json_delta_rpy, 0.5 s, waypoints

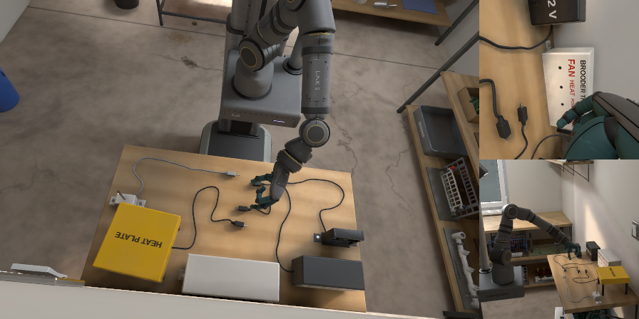R 510 22 96, 2 -65 -76, 100 3 0, 37, tips 13 5 104, 13 73 105, 5 36 63. Base. Camera 754 -69 751, -46 6 -89, -8 99 11

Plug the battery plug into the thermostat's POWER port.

{"arm": {"position": {"x": 17.0, "y": -0.5, "z": -24.5}, "rotation": {"roll": 0.0, "pitch": -0.1, "yaw": -2.0}, "grip": 0.39, "thumb": {"thumb_x": 0.0, "thumb_y": 4.4, "thumb_z": 0.1}, "index": {"index_x": -0.1, "index_y": -2.8, "index_z": -0.3}, "middle": {"middle_x": 0.7, "middle_y": 0.0, "middle_z": 0.0}}}
